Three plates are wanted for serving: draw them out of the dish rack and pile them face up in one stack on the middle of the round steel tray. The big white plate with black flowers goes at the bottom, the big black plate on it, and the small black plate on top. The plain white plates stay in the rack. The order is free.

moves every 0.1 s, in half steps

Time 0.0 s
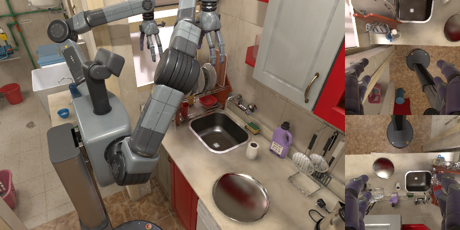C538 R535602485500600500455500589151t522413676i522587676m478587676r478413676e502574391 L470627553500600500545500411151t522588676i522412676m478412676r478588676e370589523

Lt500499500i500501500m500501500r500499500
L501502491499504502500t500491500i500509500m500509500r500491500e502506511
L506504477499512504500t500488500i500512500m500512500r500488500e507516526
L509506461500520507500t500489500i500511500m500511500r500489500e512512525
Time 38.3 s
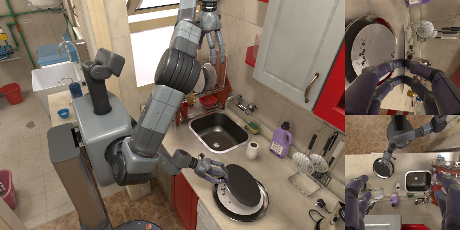C538 R535602486500600500455500589151t522413676i522587676m478587676r478413676e502575391 L566755439589543487542410494000t522510676i522493675m478492675r478509676e427727519

L499496502
hold
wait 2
L499514502
L499534502
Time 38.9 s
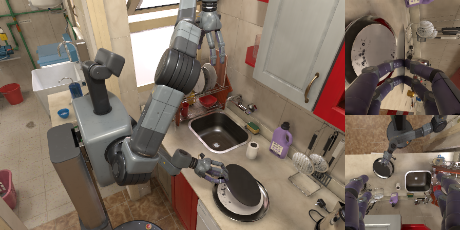C538 R535602486500600500455500589151t522413676i522587676m478587676r478413676e502575391 L566756440589543487542410494000t522510676i522493675m478492675r478509676e427727519

L501546503500500500500
L502546501501500503500
L497552501502500511500t500476487m500530484r500464477
L494556501504500519500
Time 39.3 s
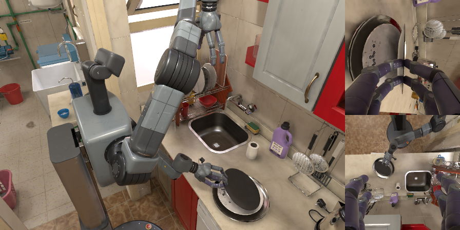C538 R535602486500600500455500589151t522413676i522587676m478587676r478413676e502575391 L566767440587547487547412493000t522509676i522493675m478492675r478509676e427728517

L493558503505500525500
L494556501504500529500
L496546499503500528500t500479488i500529484m500531482r500467479
L498536499502500526500
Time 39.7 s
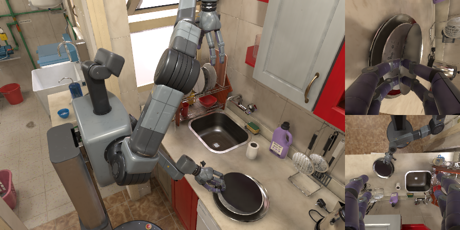C538 R535602486500600500455500589151t522413676i522587676m478587676r478413676e502575391 L564780440576564489563423491000t522507675i522491676m478490676r478507675e433726517

L499528502504500522500t500480489i500531483m500533481r500468480
L498518499503502517500
L498510499501502510500
hold
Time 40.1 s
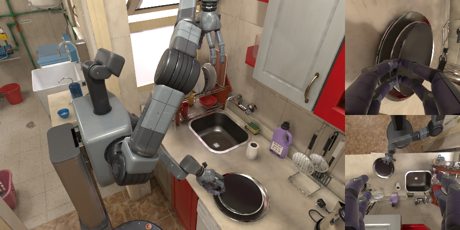C538 R535602485500600500455500589151t522413676i522587676m478587676r478413676e502575391 L564785441568572490571431490000t522506674i522490677m478489677r478506674e437725516

L498500499502500504500t500482490i500533481r500469481
hold
hold
hold
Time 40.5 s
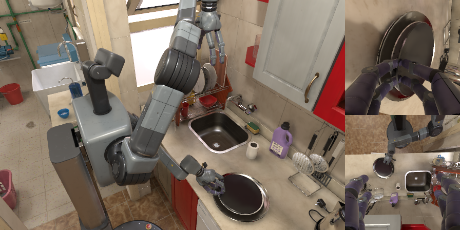C538 R535602486500600500455500589151t522413676i522587676m478587676r478413676e502575391 L564785440568573490572431490000t522506674i522490677m478489677r478506674e438725516

L502498501502502504500t500486493i500526487m500527486r500477487
L504496501503502507500t500495498i500509496m500510496r500492496
L508494498503500517500t500501500i500499500m500499500r500501500
L514494497504500529500t500502500i500498500m500498500r500502500
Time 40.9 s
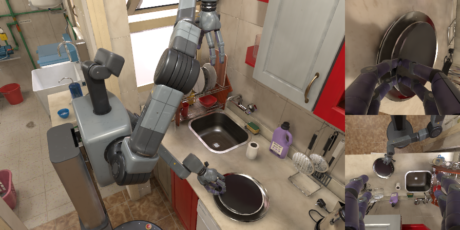C538 R535602486500600500455500589151t522413676i522587676m478587676r478413676e502575391 L564785441561578491578438489001t522507674i522487678m478487678r478507674e441724516

L515494496507500536500t500504500i500498499m500498499r500504500
L514496497506500538500t500505500i500498499m500498499r500505500
L511496498506500538500t500514501i500489498m500489498r500513501
L510496499506500538500i500488498m500488498r500513502
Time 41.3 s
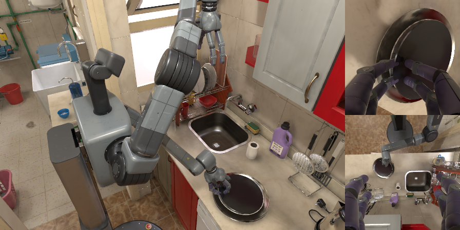C538 R536602485500600500455500589151t522413676i522587676m478587676r478413676e502575391 L566785440538592495591462486018t522517675i522480677m478480677r478515675e455719511

L507498500506500538500i500489498m500489498
L501500498506500535500t500503501r500506501
L488500499503500521500i500496499m500495499
L477496502m500499499
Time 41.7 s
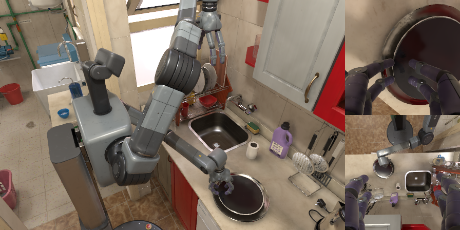C538 R536602485500600500455500589151t522413676i522587676m478587676r478413676e502575391 L565785440519598497597481485032t522523676i522472675m478471675r478523676e464715504

L472488506t500501500i500503500m500503500
L475480505i500504501m500504501
L493478503498500489500i500504501m500504501
L513476499497500476500i500503501m500503501
